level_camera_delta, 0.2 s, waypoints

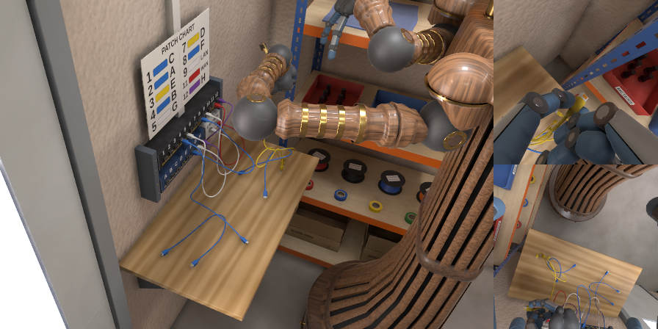R 383 662 1341, 13 97 -20, -71 -5 -70, 195, tips 0 -118 175, 118 0 175, 0 125 171, -125 0 171. L 155 885 1443, 7 76 65, 29 -63 72, 0, tips 0 -21 146, 15 1 181, 0 25 104, -12 -1 181. Base. Camera 1254, 3 66 75, 100 -5 0

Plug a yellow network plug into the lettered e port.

R500500500t500499500i500500500m500500500r500500500 L500500501500502500500t500495494i485500492m500500506r513500493 B500500500
